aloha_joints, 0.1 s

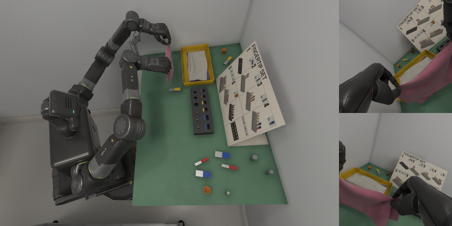R joints 134 -11 -90 63 62 -89 99, 627 152 188, 35 16 -92, 88 -38 27, 0, tips 15 42 124, 16 57 125, 7 45 63, -10 43 56, -22 41 51. L joints 109 47 -53 72 75 -75 -2, 697 328 187, 29 -2 -96, -89 37 -28, 0, tips 16 -40 123, 17 -55 124, 6 -45 62, -10 -43 56, -22 -42 51. Torso joints 118. Base. Camera 502 -440 846, 5 46 -89, 92 -37 -14
[1.908, 0.825, -0.922, 1.265, 1.303, -1.312, -0.041, 0.00, 0.016, -0.040, 0.123, 0.017, -0.055, 0.124, 0.006, -0.045, 0.062, -0.010, -0.043, 0.056, -0.022, -0.042, 0.051, 2.337, -0.192, -1.565, 1.097, 1.090, -1.546, 1.734, 0.00, 0.015, 0.042, 0.124, 0.016, 0.057, 0.125, 0.007, 0.045, 0.063, -0.010, 0.043, 0.056, -0.022, 0.041, 0.051, 0.118, 0.000, 0.000, 0.000]

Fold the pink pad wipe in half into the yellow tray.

[1.908, 0.825, -0.922, 1.265, 1.303, -1.312, -0.041, 0.00, 0.017, -0.052, 0.118, 0.019, -0.043, 0.119, 0.006, -0.045, 0.062, -0.010, -0.043, 0.056, -0.021, -0.042, 0.051, 2.337, -0.192, -1.565, 1.097, 1.090, -1.546, 1.734, 0.00, 0.015, 0.048, 0.122, 0.016, 0.051, 0.123, 0.007, 0.045, 0.064, -0.011, 0.043, 0.056, -0.022, 0.041, 0.051, 0.118, 0.000, 0.000, 0.000]
